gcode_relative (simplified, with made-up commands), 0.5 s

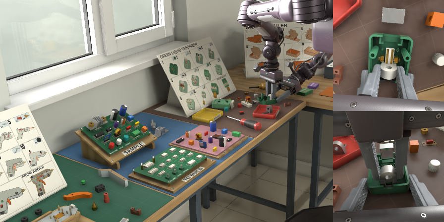R 451 -84 758, 21 87 -45, 97 -23 -1, 65. L 455 -67 774, -1 0 -100, 97 -23 0, 25. Base. Camera -827 1508 1478, 75 -56 -36, -62 -78 -6

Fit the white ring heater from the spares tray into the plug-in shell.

T1 G91 G1 X0.0 Y0.0 Z0.0 A0.0 B0.0 C0.0 S55.6
T2 G91 G1 X-0.8 Y0.2 Z-2.8 A0.0 B0.0 C0.0 S40.1
